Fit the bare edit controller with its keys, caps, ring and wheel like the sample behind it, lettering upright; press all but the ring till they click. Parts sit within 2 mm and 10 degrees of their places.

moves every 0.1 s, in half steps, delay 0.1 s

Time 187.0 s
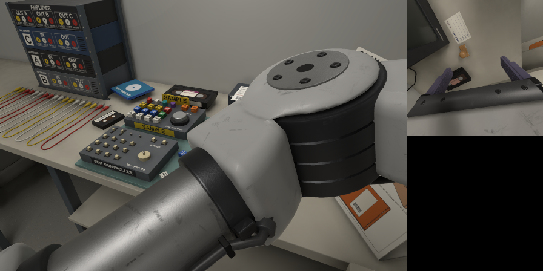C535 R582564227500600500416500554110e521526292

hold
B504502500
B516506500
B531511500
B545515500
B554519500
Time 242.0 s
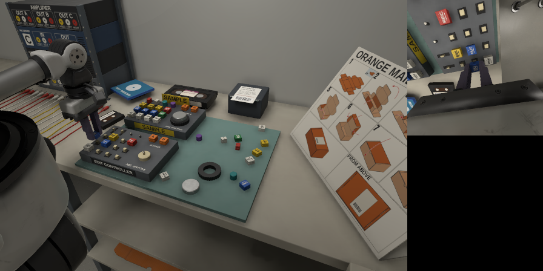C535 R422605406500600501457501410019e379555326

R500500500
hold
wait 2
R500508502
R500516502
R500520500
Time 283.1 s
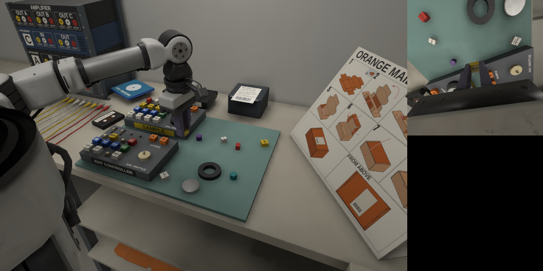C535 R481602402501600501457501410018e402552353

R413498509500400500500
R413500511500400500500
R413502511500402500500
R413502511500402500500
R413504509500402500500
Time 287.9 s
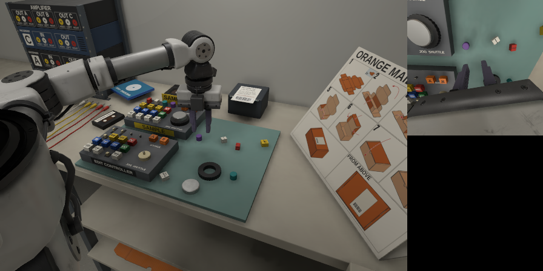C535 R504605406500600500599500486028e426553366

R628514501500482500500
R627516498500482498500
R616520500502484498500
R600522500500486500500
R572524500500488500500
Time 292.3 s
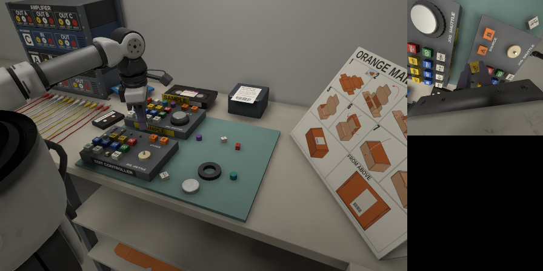C535 R450602412500600500498500400019e391552343

R383506506500562500500
R397508506500554502500
R425510504500540502500
R450512504500526502500
R474510502500514500500
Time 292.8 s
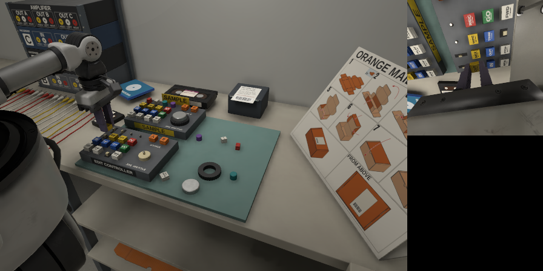C535 R427604414500600500459500409019e383552334

R488506501
R498502500500500500500
R500502500
hold
hold
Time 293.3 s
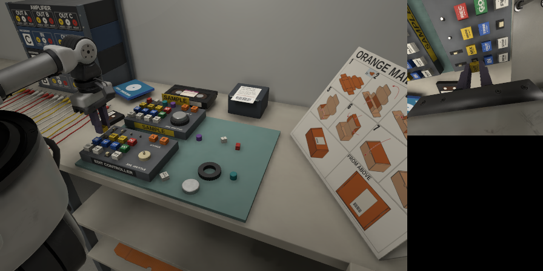C535 R426605414500600500457500410019e383552333

hold
R502508500
R502516500
R502520500
R500518500
R500520500
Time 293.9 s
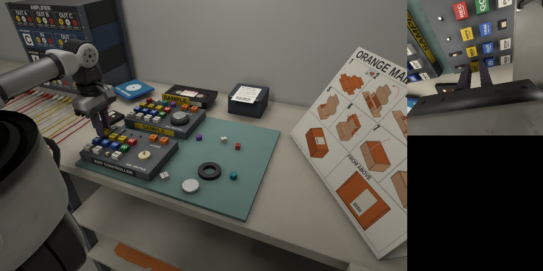C535 R426608414500600500457500410019e383554333

R498522500
R500532500
R500528500
R500530500
hold
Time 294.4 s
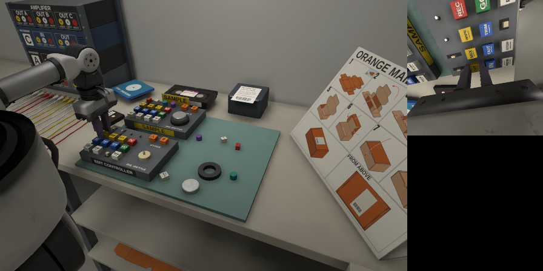C535 R426610414500600501457501410019e383555333

hold
R500516500
R500504500500500500510
R500502500500500500505
hold
hold
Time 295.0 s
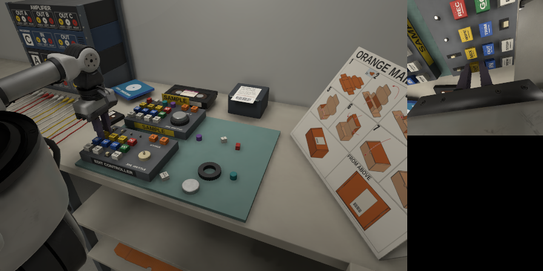C535 R426610414500600501457501410027e383555333

R500498500
R500484500
R502468498500496500500
R515456487500478500500e498486498
R530456474500456500500
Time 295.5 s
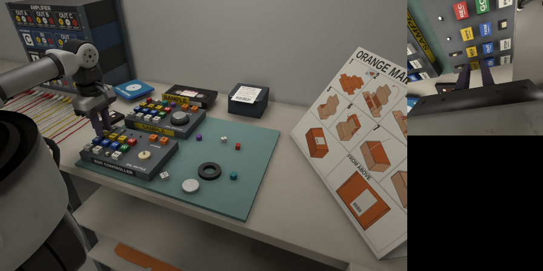C535 R427605413500600501462501408024e383553333

R547464462500432500500
R558478453498414500500
R567486447500406498500
R567492445500404498500
R567498445500404500500
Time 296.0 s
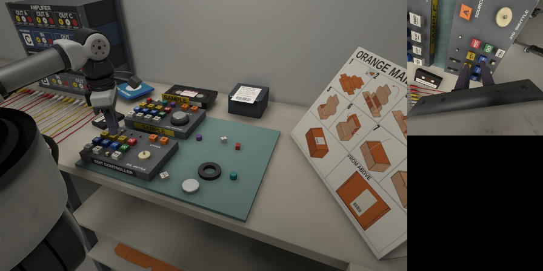C535 R441599401500600501531501405024e382551332

R567502445498404500500
R567506445500406500500e505508508
R567508447500406498500
R567512447500404498500
R565514447500404498500
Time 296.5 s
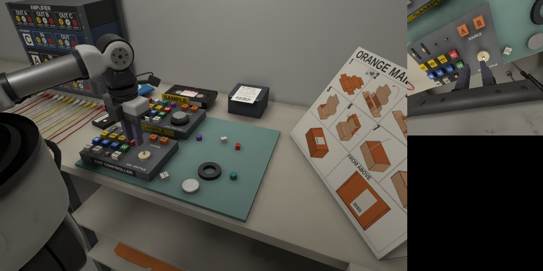C535 R458600388500600501590500457024e384551335

R563524447500404500500
R560530451498406500500
R554538458498414498500e520526522
R543542465500424498500
R528538478500444500500
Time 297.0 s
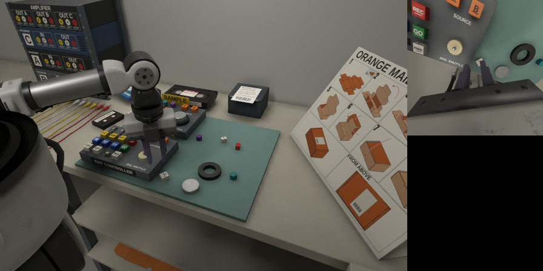C535 R472608376500600500595500531024e388555340

R513530489500464500500
R504518496
R500510498
R500504500500500500500
hold
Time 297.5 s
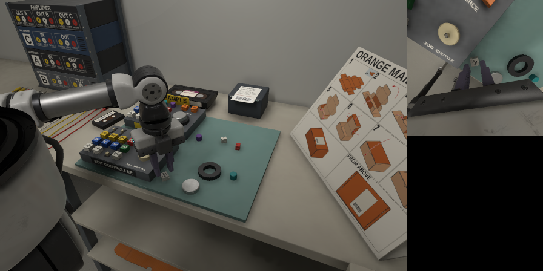C535 R474613374500600500589500546024e389557340

hold
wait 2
R500510500
R500520500
R500526500
R500522500
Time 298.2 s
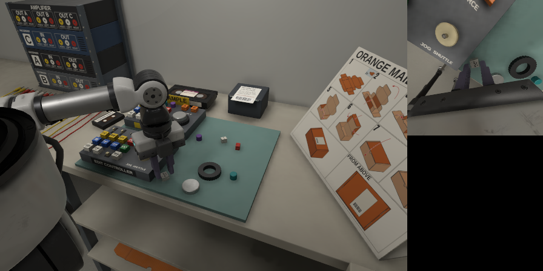C535 R474616374500600500589500546024e389559340

R498516500
R498508500500500500476
R500504500
R502502500
R502500500
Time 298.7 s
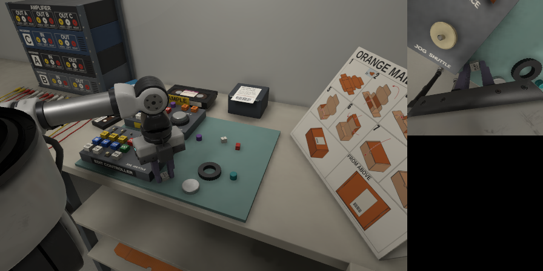C535 R473618374500600500589500546019e389560340

hold
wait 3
R500488500
R500476500500502500500
R500458500500522500500
R496448500500544500500
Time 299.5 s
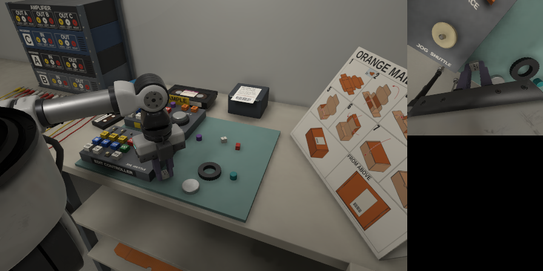C535 R474615374500600500589500545019e389557340

R483446507500568500500
R469452513500584500500e483476483
R454464520498594500500e480488476
R446474524500596500500e475496468
R442482525500594500500e477498468
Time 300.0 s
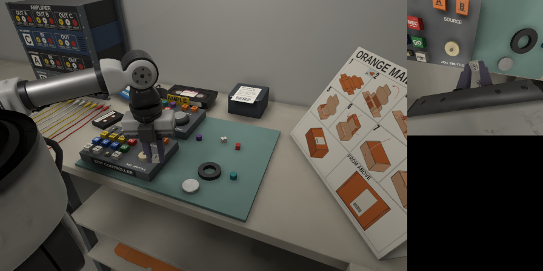C535 R467604377500600500598500481019e385552336

R440488525500594500500
R440494525500596502500
R440494527500596500500
R438496527500596500500
R438500525500594500500
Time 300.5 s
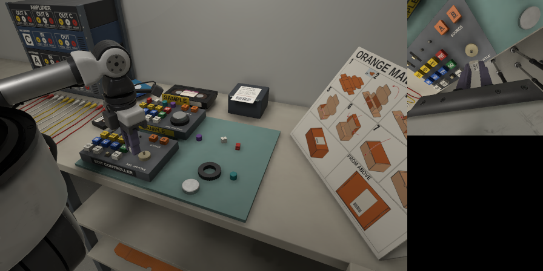C535 R452601384501600500553499415019e379552328

R440502525502596500500e484508473
R442506525502594500500e488512477
R446508524500586500500
R450510522500574502500
R465514515500554502500
